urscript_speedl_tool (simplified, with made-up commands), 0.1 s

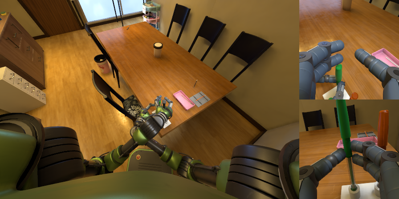R 64 631 345, 84 -2 55, 55 4 -83, 5, tips 0 -12 145, 12 9 146, -12 10 146. L 84 526 346, 5 31 95, 100 0 -5, 16, tips 0 17 146, 12 -16 147, -12 -16 147. Base. Camera 741, 0 84 54, 100 0 0

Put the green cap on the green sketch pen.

right: speedl(in_tool([-0.033, 0.001, -0.002, 0.00, 0.00, 0.00]), a=5)
right: rq_move(255)
right: set_thumb([0.000, 0.000, 0.000])
right: set_index([0.000, 0.000, 0.000])
right: set_middle([0.000, 0.000, 0.000])
left: speedl(in_tool([-0.038, 0.001, 0.015, 0.00, 0.00, 0.00]), a=5)
left: rq_move(222)
left: set_thumb([0.000, 0.000, 0.000])
left: set_index([0.000, 0.000, 0.000])
left: set_middle([0.000, 0.000, 0.000])
set_base([0.000, 0.000, 0.00])
